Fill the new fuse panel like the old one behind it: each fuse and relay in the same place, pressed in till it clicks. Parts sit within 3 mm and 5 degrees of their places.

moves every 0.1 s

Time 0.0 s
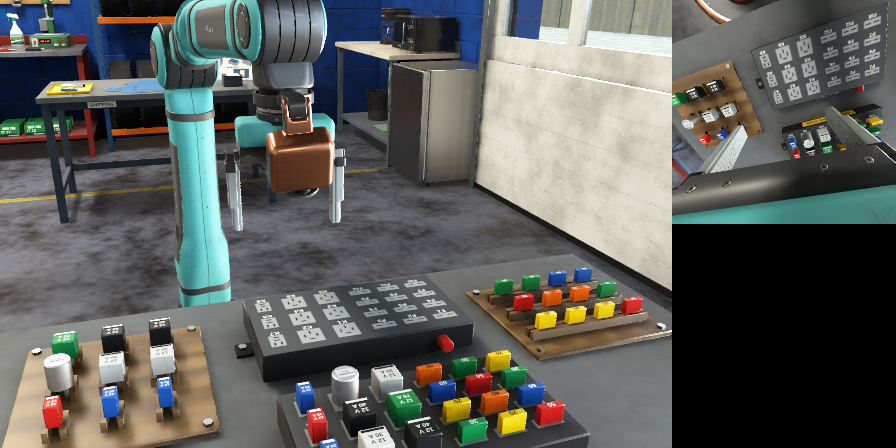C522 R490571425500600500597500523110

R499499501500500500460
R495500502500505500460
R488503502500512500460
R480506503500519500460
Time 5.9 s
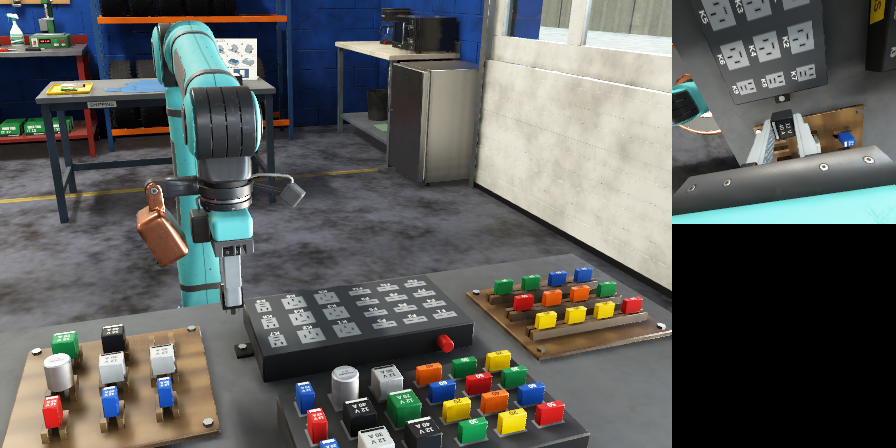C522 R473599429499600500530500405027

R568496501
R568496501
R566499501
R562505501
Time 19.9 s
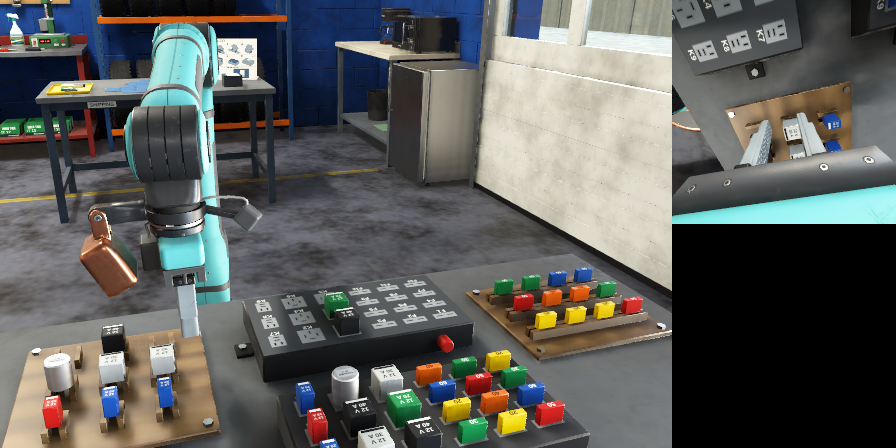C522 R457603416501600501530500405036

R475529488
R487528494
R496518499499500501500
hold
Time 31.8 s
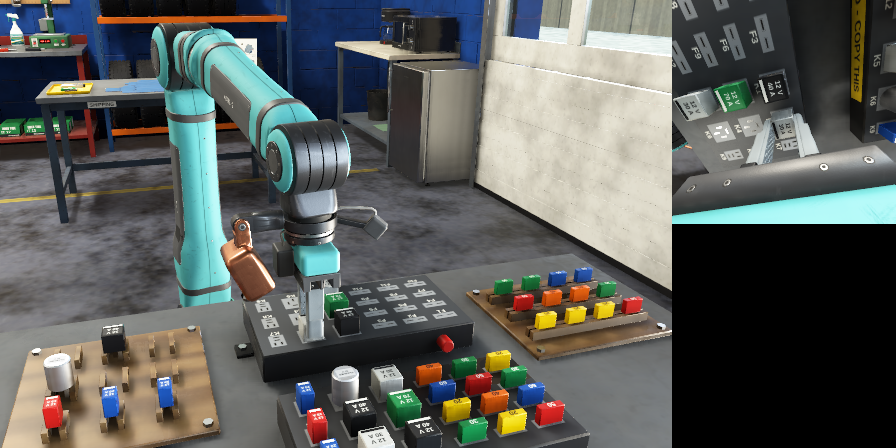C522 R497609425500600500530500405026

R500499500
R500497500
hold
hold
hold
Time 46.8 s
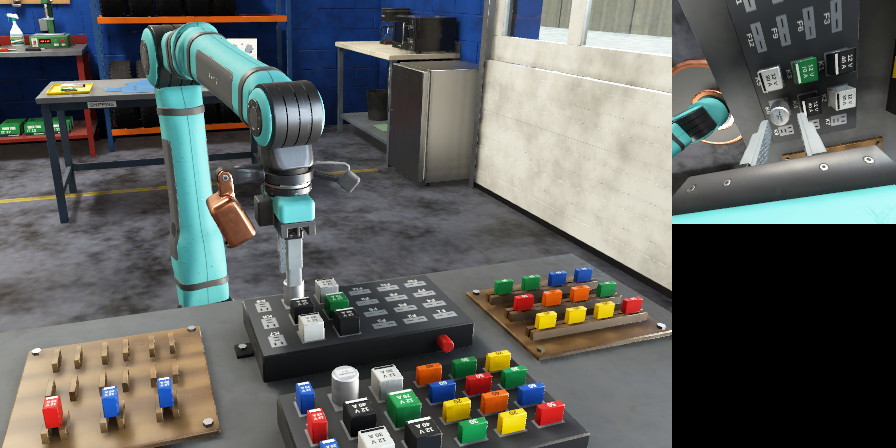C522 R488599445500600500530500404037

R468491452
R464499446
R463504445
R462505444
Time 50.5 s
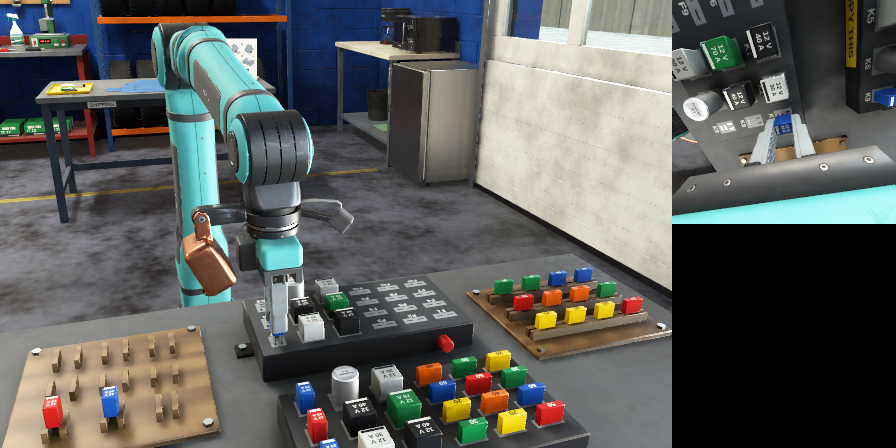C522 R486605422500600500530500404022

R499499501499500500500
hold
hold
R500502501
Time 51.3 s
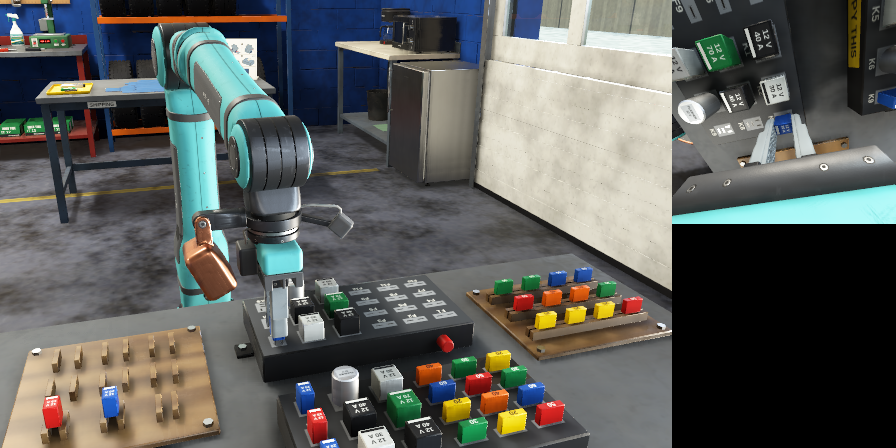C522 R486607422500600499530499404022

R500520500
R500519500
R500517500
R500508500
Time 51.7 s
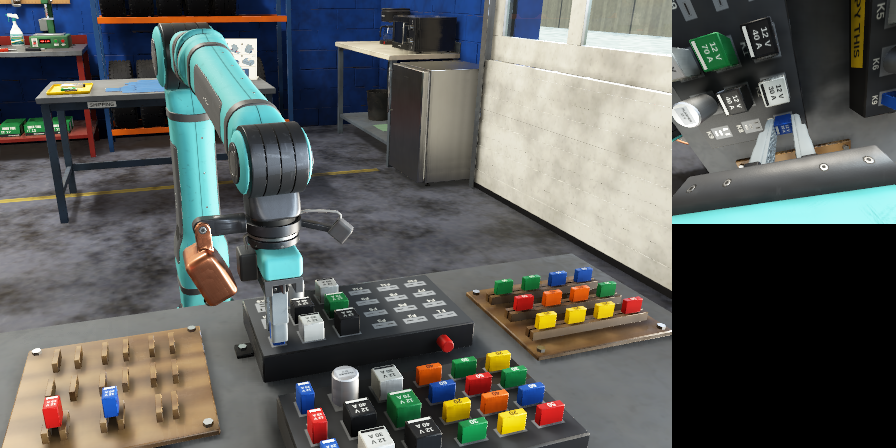C522 R486608422500600499530499404022

R500499501
R500497501
hold
hold
hold
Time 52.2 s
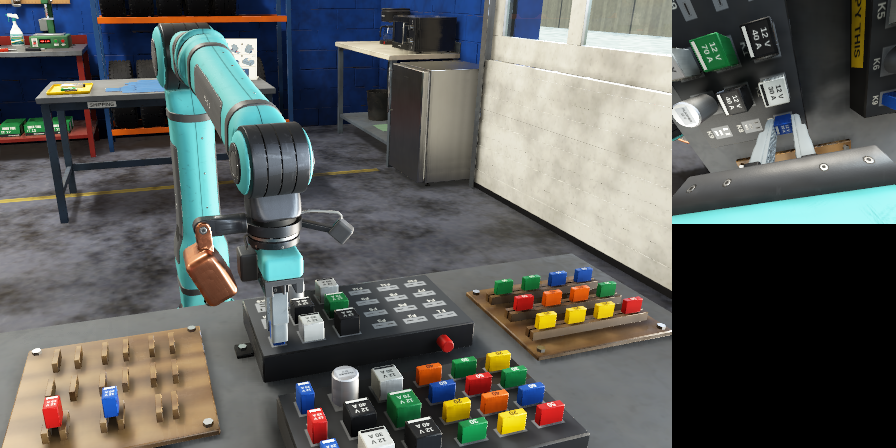C522 R486608422500600500530500404021

R500498501500500500510
R500499500
hold
R499498500
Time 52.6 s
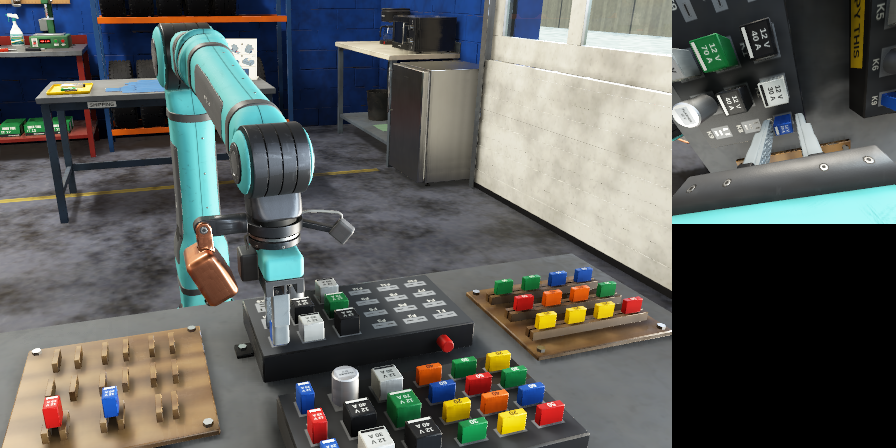C522 R486608422500600500530500404031

R497484500
R491471497
R475470487
R458479476
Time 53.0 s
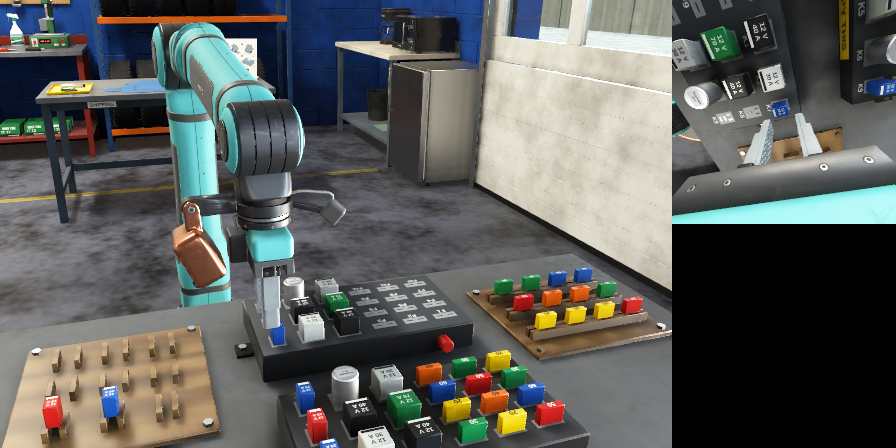C522 R484602420500600500530500404031

R445491468
R440498465
R438502464
R437503464
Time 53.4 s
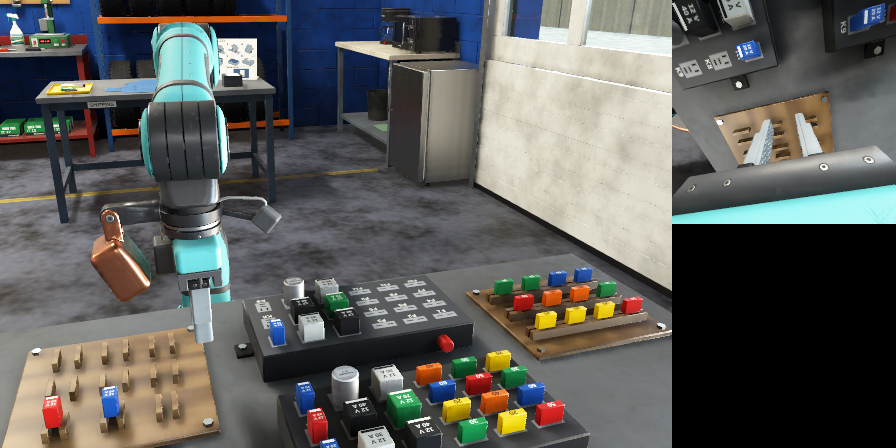C522 R465600409500600500530500404031

R437503464
R437504464
R437504464
R439507465
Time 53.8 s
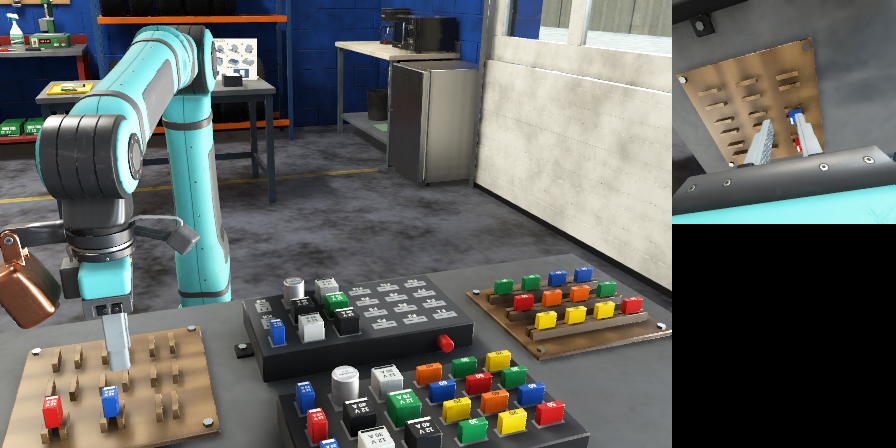C522 R444601397500600500530500404031

R446515469
R456523475
R472528484
R486528493
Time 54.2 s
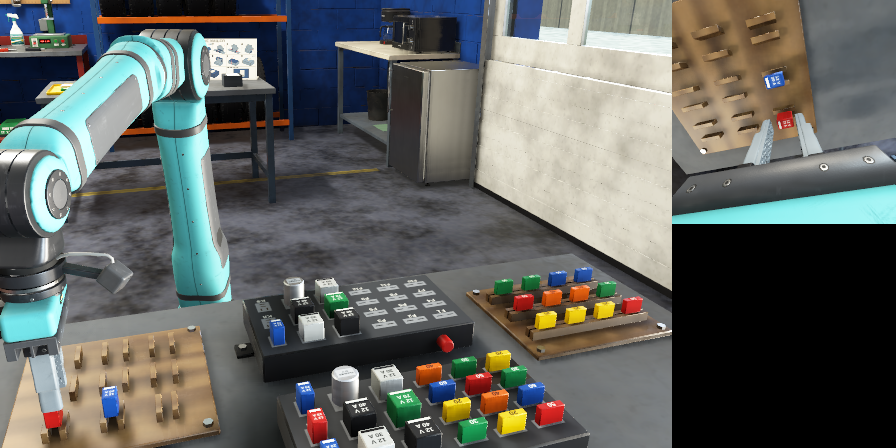C522 R428609387500600500530500404031

R496519499
hold
hold
hold
hold
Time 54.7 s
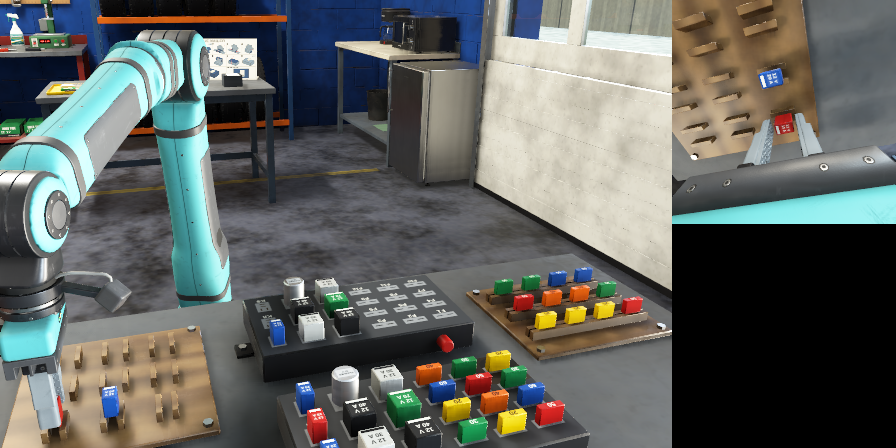C522 R427613387500600500530500404031

R500499501500500500468
hold
hold
hold
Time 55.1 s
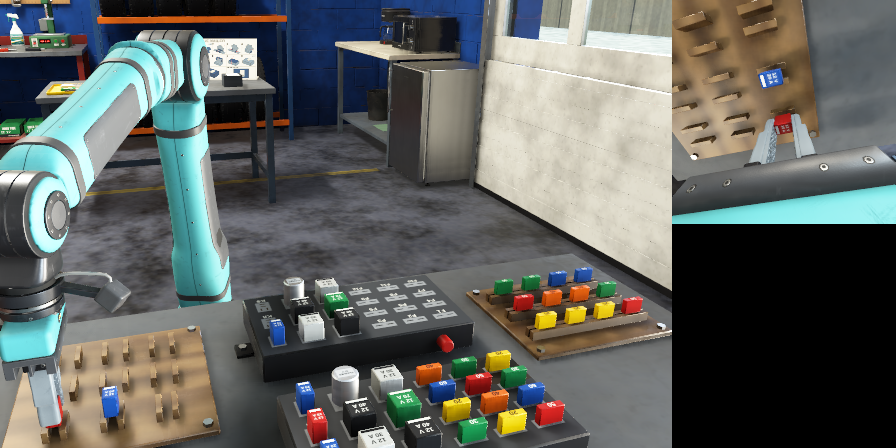C522 R427613387500600500530500404022

R501491501
R501477501
R507465506
R518460516
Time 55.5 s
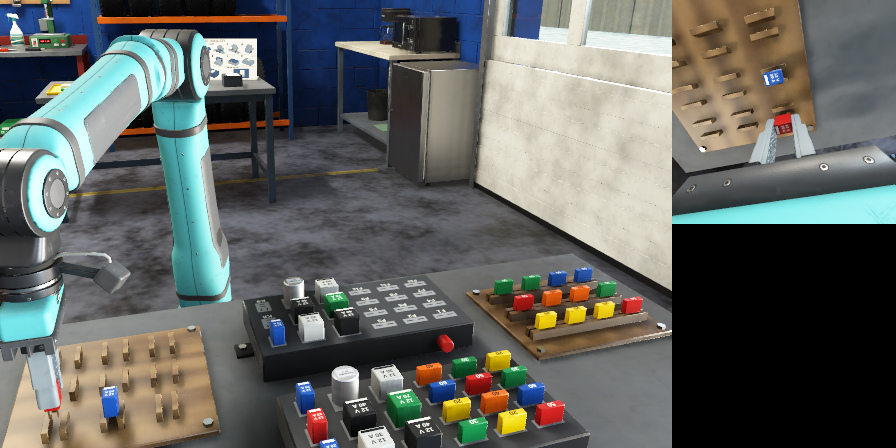C522 R428606388500600500529500404021

R532466528
R543476538
R550486543
R552491544
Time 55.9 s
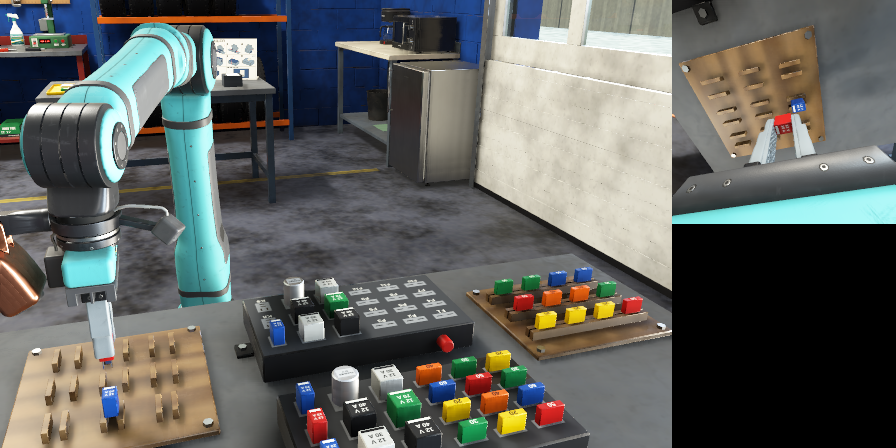C522 R440599398499600500530500404021

R552493545
R552494545
R552494545
R553494545
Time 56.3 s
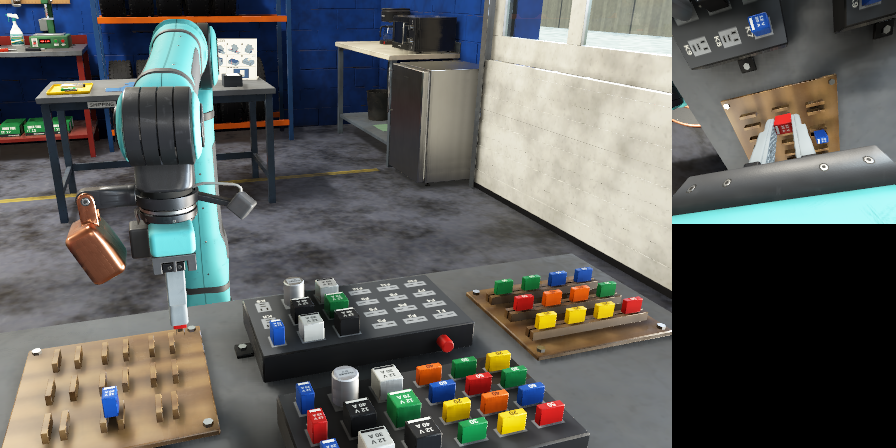C522 R457597412499600500529500404021

R553494545
R553495546
R548502542
R541512536
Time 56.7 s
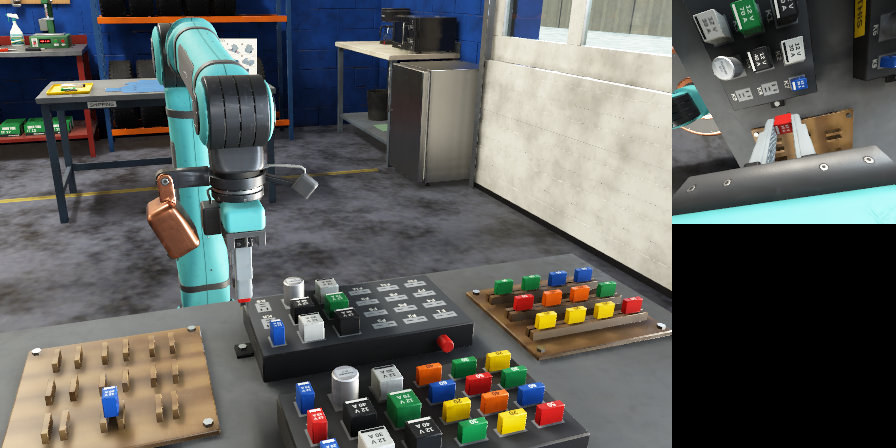C522 R476596428499600500529500404021

R530522526
R517526515
R507523507
hold
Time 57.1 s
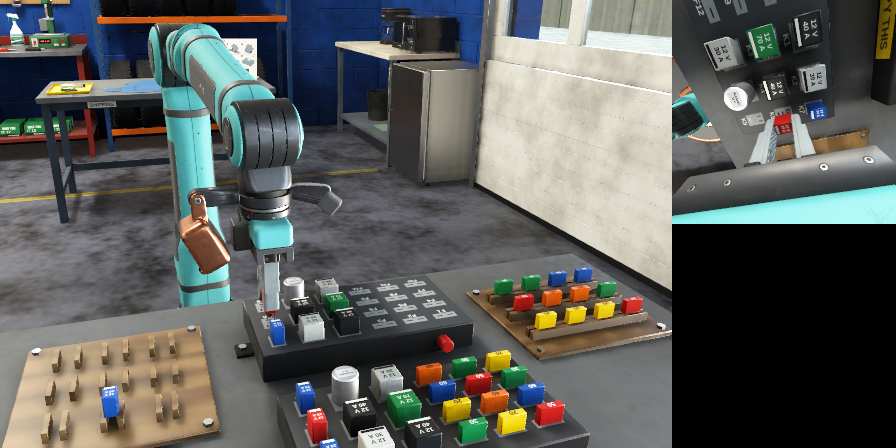C522 R482604433500600500530500404021

hold
hold
hold
R500503501
R500507500
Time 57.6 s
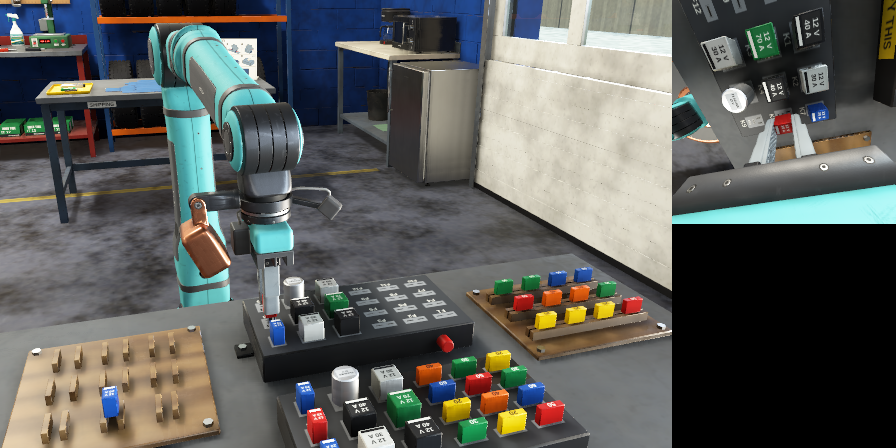C522 R483605433500600500530500404021

R500511500
R499513501
R500516501
R500519501
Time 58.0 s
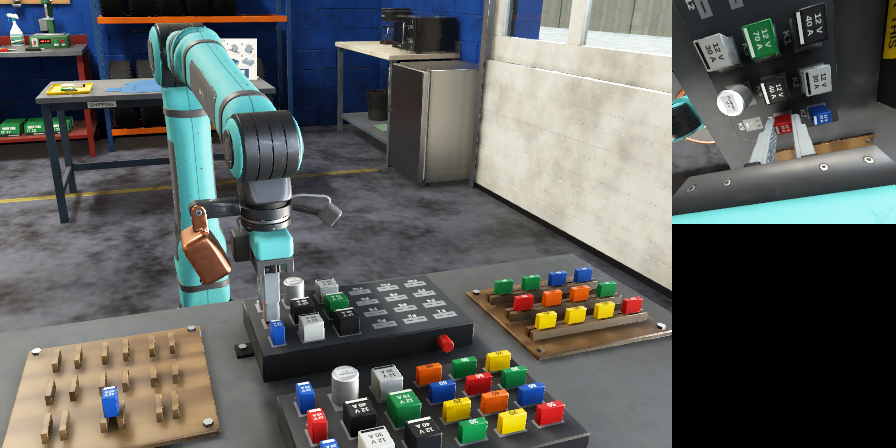C522 R482607433500600499529500404021

R500519501
R500515501
R500506501
R500499501
R500497501
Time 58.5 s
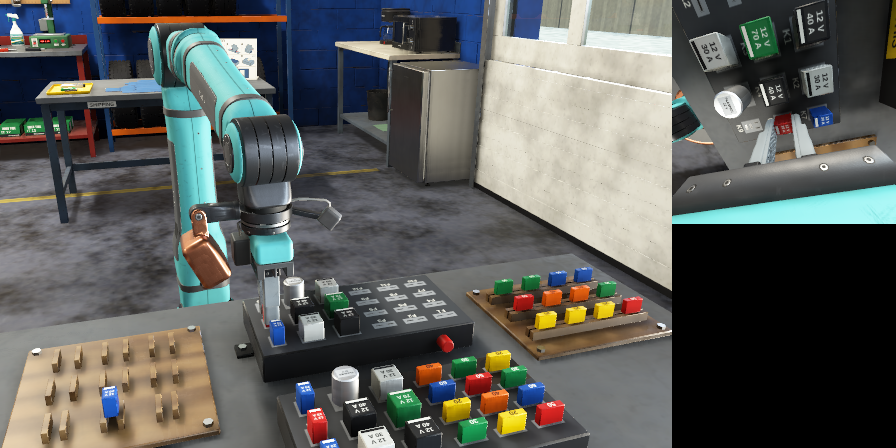C522 R482608433500600500529500404021

hold
hold
hold
R500498501500500500510
R500499501
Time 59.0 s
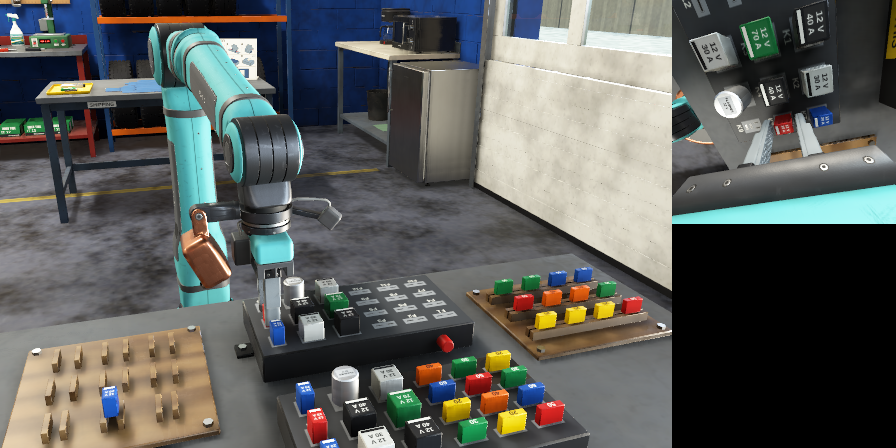C522 R483608433500600500529500404031

hold
R499497500
R497484498
R492471493
R479471480
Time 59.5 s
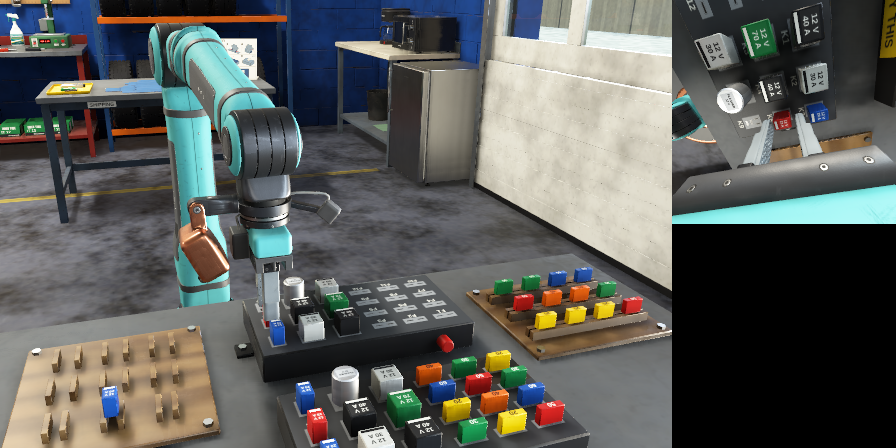C522 R482604432500600500529500404031

R465480465
R454492454
R449499449
R448503448
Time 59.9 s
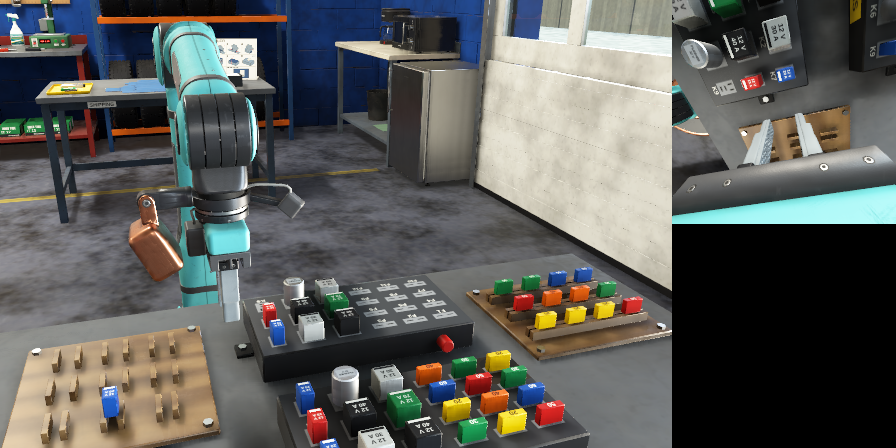C522 R469600419500600500529500404031

R447504448
R448505448
R449507449
R454515455
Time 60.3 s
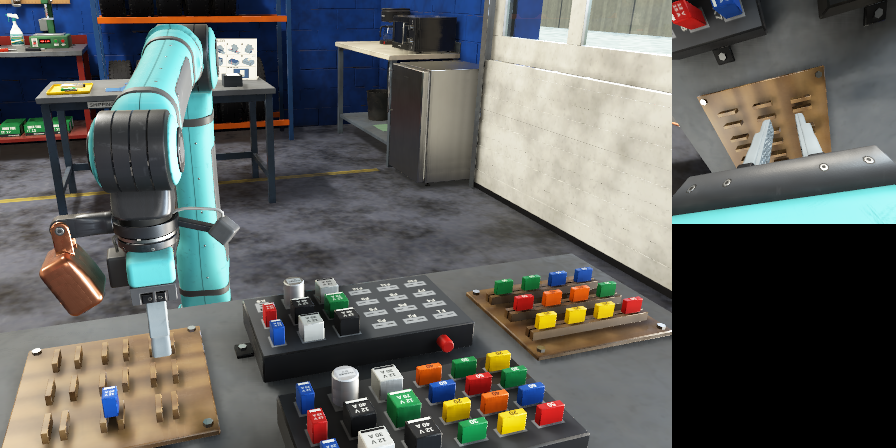C522 R452602402500600501529500404031

R462523463
R476529477
R488528489
R496519497
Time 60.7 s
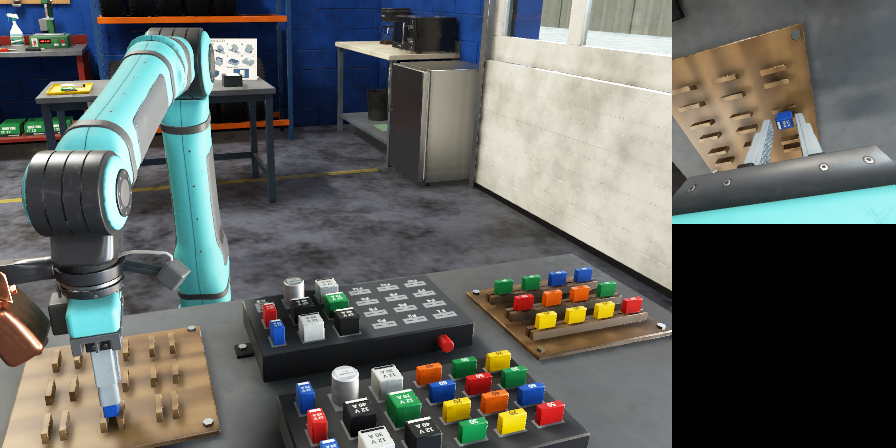C522 R442610392500600501530500404031

hold
hold
R501500501
hold
hold
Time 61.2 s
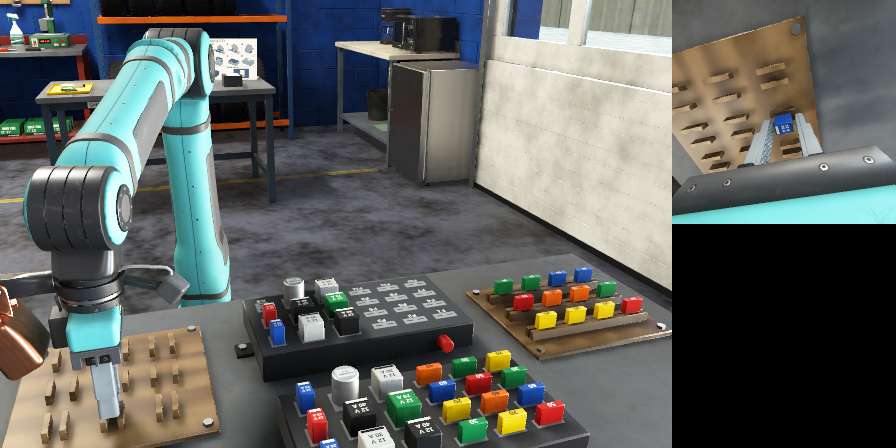C522 R441613392500600500529500404031

hold
R500499501500500500468
hold
hold
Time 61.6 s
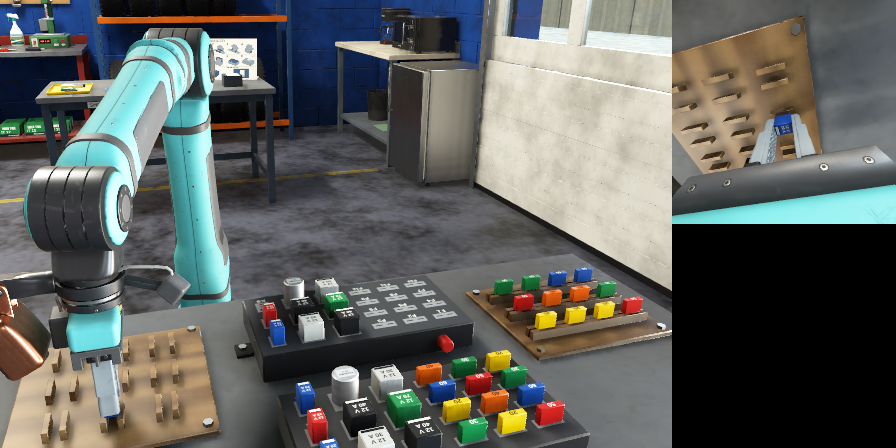C522 R441613392500600500529500404022

hold
R500496501
R500485501
R501471503
R508463513
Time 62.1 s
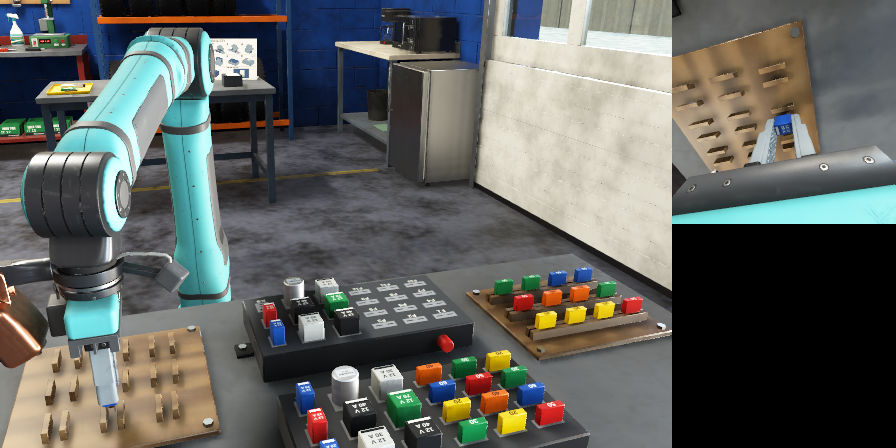C522 R442608392500600500529500404021

R517462526
R527470539
R533478548
R536486552
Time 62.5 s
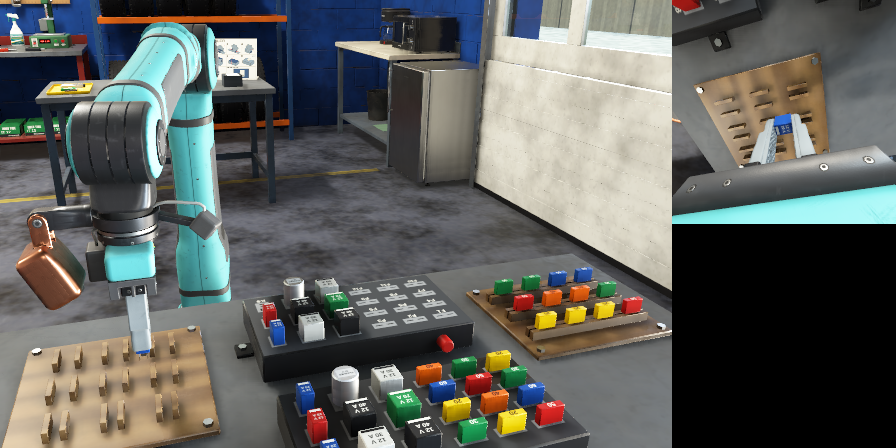C522 R450598404500600500529500404021

R537489554
R536490554
R536491554
R536491554
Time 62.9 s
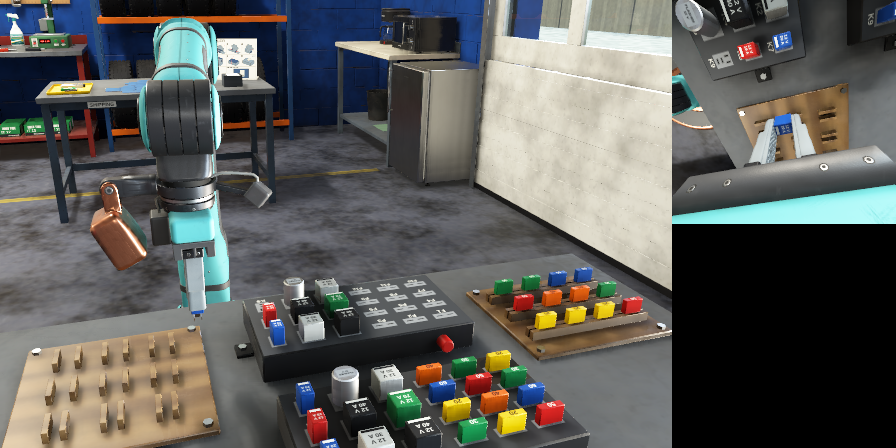C522 R461596420499600500529500404021

R537491554
R537493554
R535497552
R528511542
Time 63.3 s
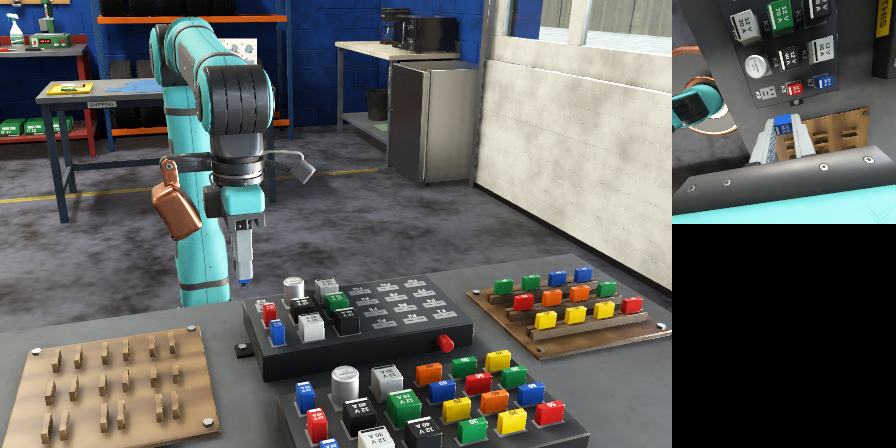C522 R473594437499600500529500404021

R520525530
R511532516
R505529508
R501518503
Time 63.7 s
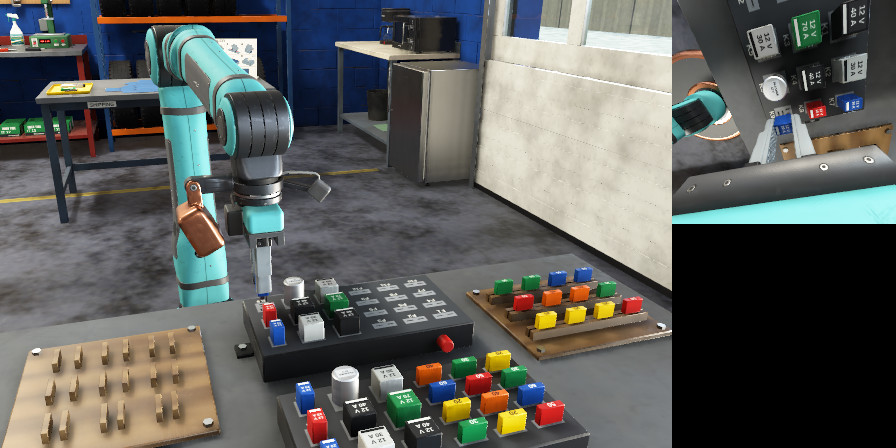C522 R479603445500600500529500404021

hold
R500502501
hold
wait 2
R500502501
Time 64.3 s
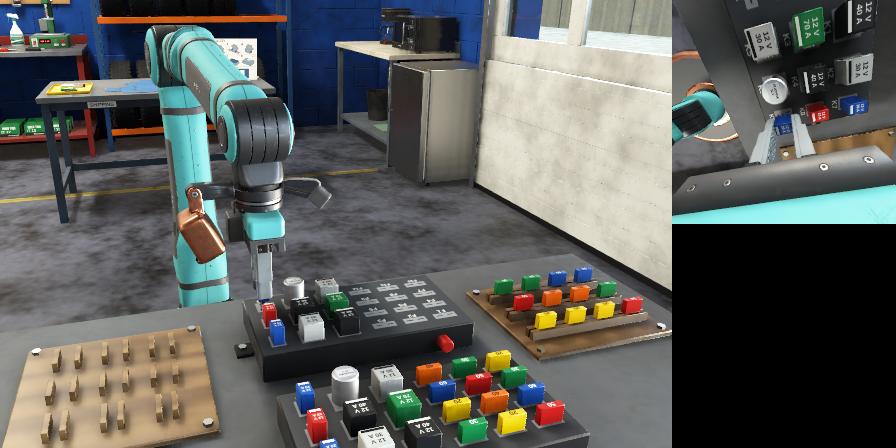C522 R479605445500600500529500404021

R500506501
R500510501
R500513501
R500516501
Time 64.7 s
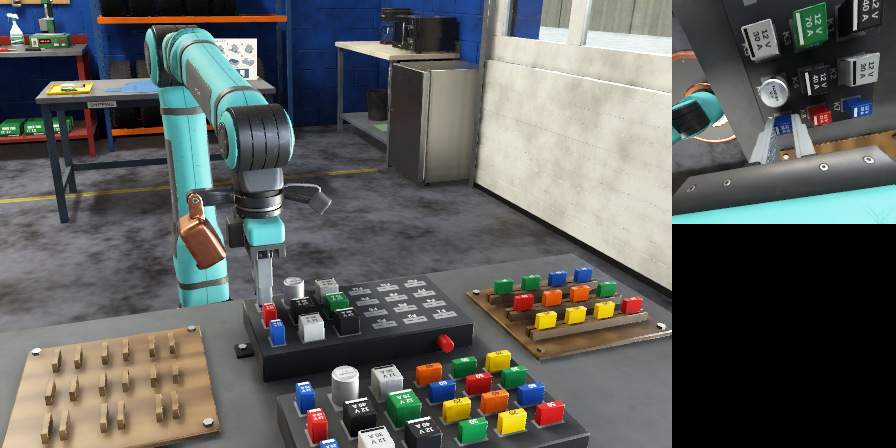C522 R479607445500600500529500404021

R500518501
R500518501
R500513501
R500506501
R500499501
R500497501
hold
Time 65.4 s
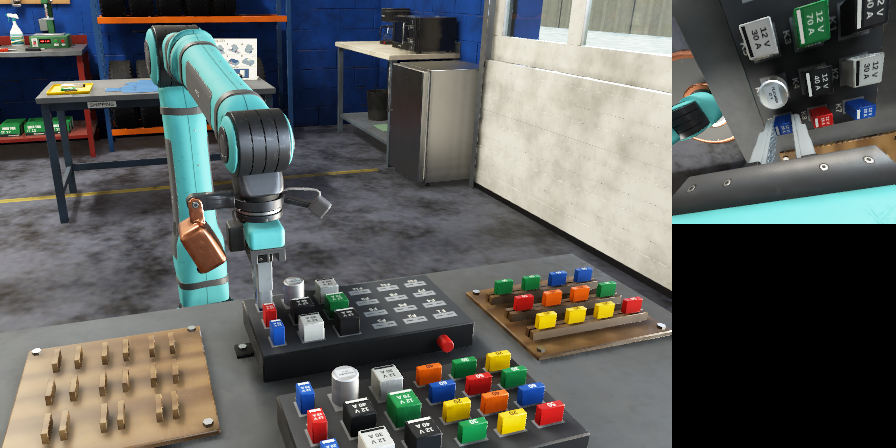C522 R479609445500600500529500404021

hold
hold
R500498501500500500510
R500499501500500500508
hold
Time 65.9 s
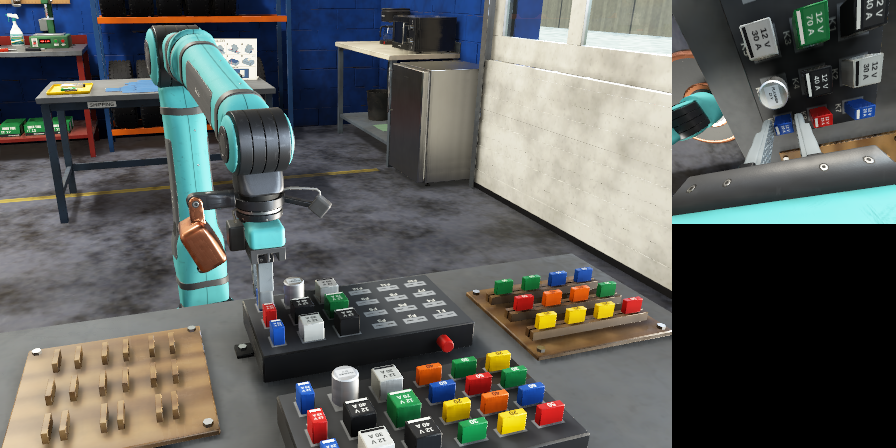C522 R479608445500600500529500404029

R500497501
R500484501
R503470502
R518465505
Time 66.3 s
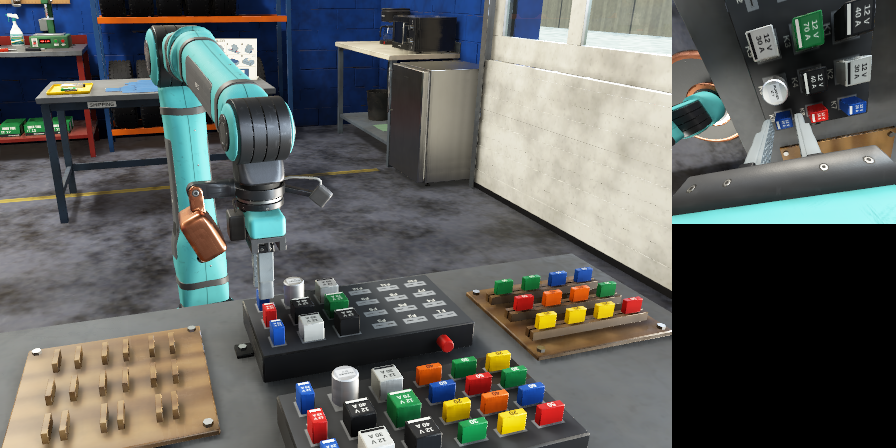C522 R480603445500600500529500404029

R536470509
R553483512
R562494515
R565501516
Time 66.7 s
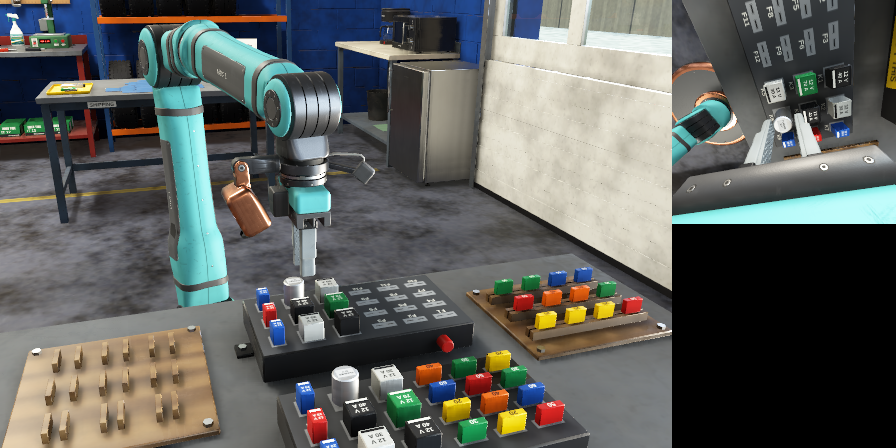C522 R497597449499600500529500404029

R566504516
R566504516
R567505516
R567505516
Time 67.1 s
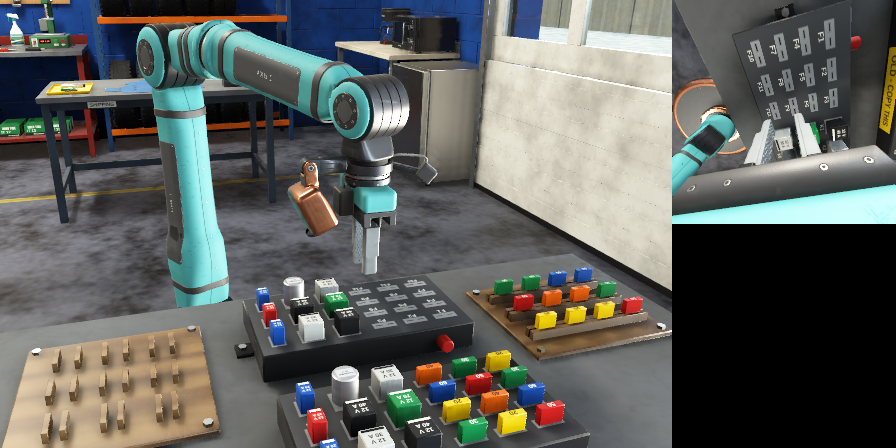C522 R519599454499600500529500404029

R567505516
R566505516
R566504516
R566505516
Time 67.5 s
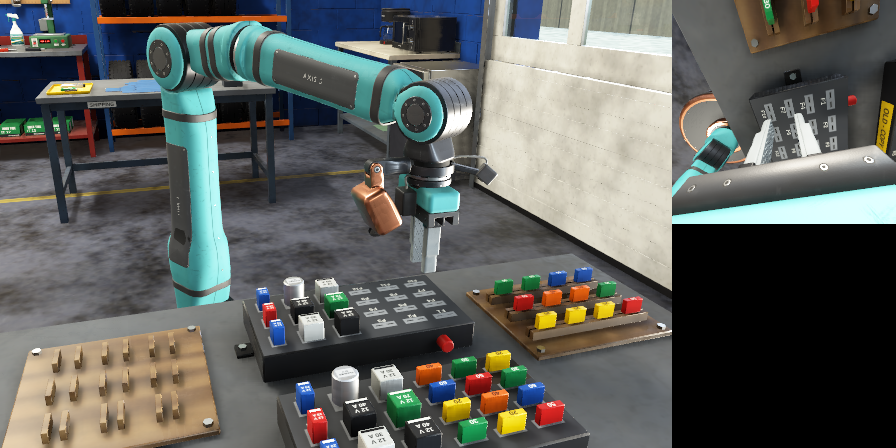C522 R541600458499600500529500404029

R567504515
R567506515
R564509515
R555517514
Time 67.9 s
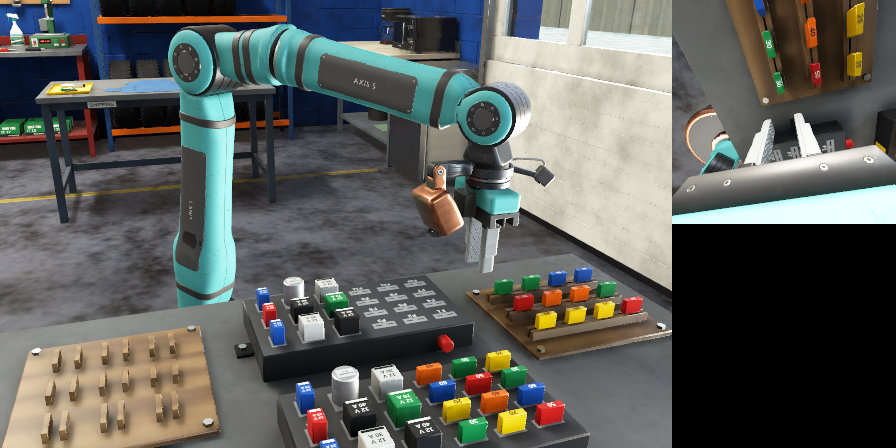C522 R563603463499600500529500404029

R543525511
R526529507
R512527503
R503518501
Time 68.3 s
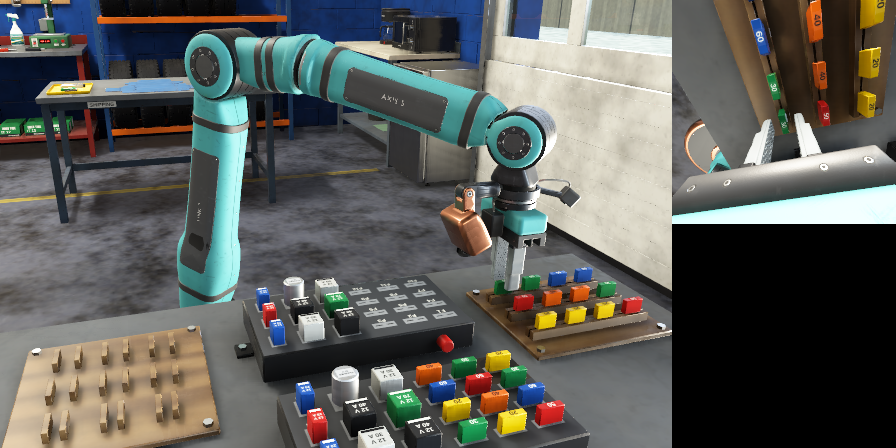C522 R572612465499600500529500404029

hold
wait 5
R498498501
R497498501
hold
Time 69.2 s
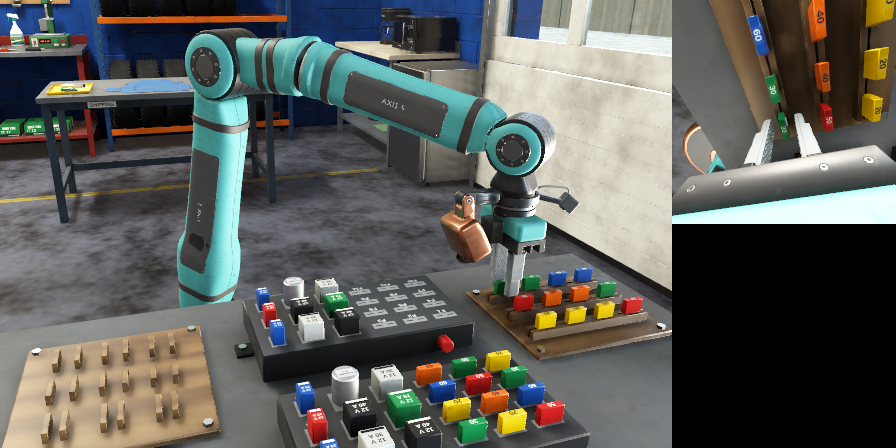C522 R572614465500600500529500404029

hold
hold
R499499500500500500470
hold
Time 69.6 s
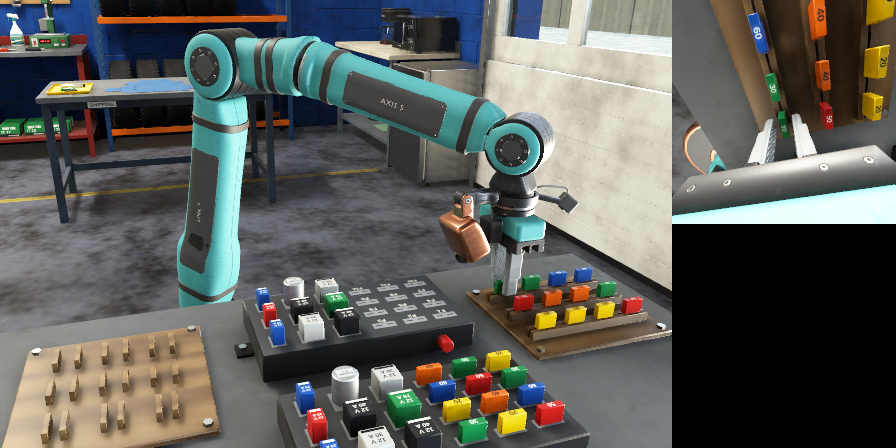C522 R572614465500600500529500404013

hold
hold
R499496501
R499484501
R497470500
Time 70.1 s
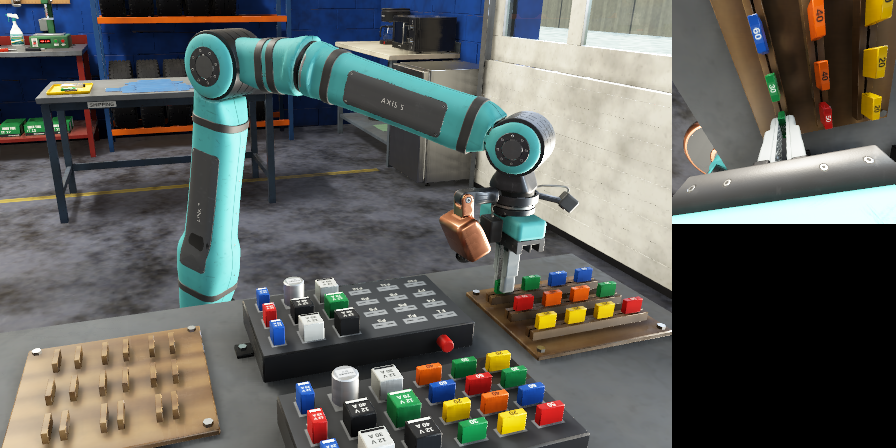C522 R572613465500600500529500404007

R486461492
R472462483
R458470473
R449480468
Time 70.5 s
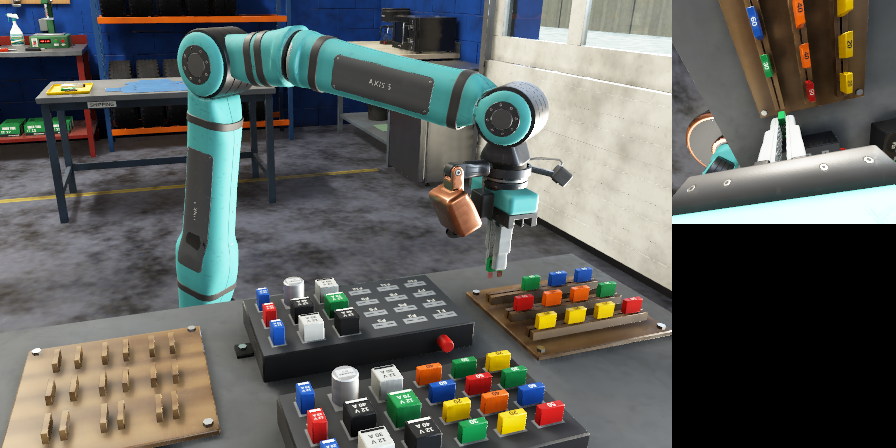C522 R567602462500600500529500404007

R445488465499500500500
R443491464
R442491464
R442492463
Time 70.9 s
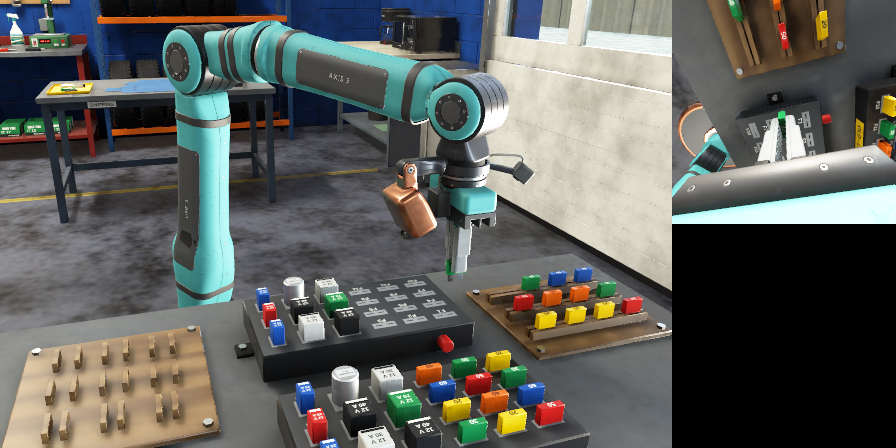C522 R547598449500600500530500404007

R442493463
R444496464
R450506468
R460516475
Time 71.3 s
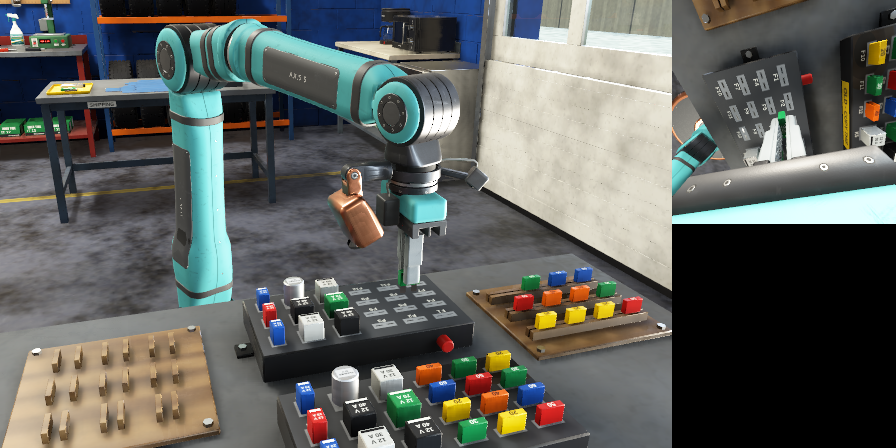C522 R528597437500600500530500404007

R474523484
R487525493
R495517498
hold
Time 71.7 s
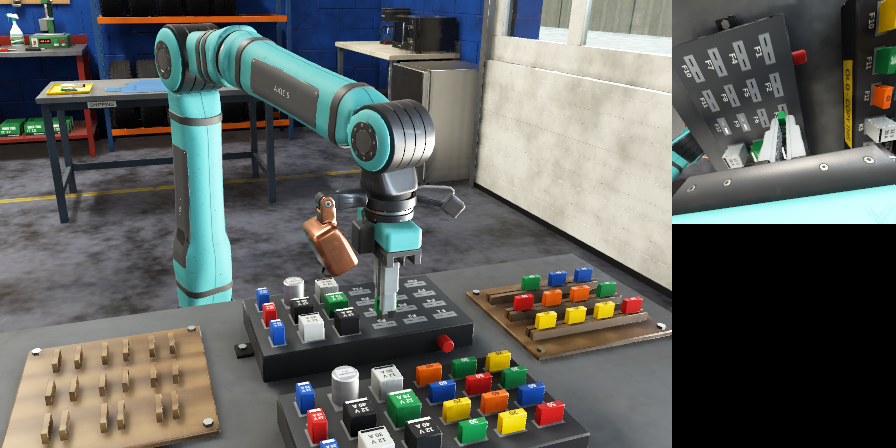C522 R522604432500600500530500404007

hold
hold
R499503501
R499507501
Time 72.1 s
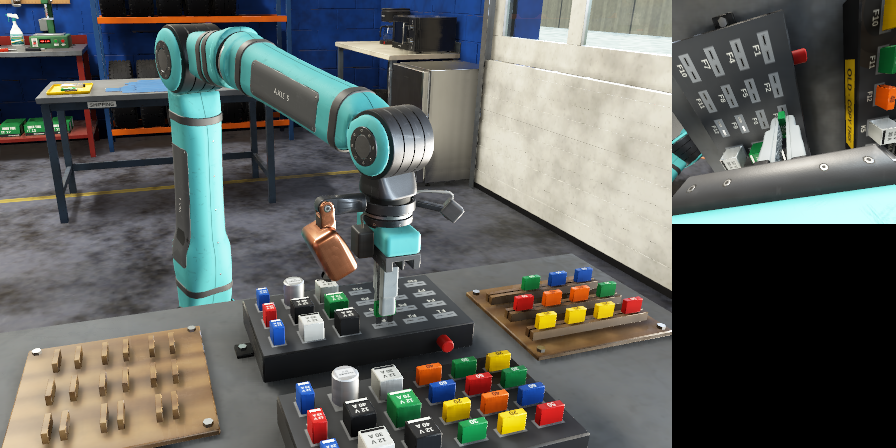C522 R522606432500600500530500404007

R499511500
R499513500
R499515501
R499516501
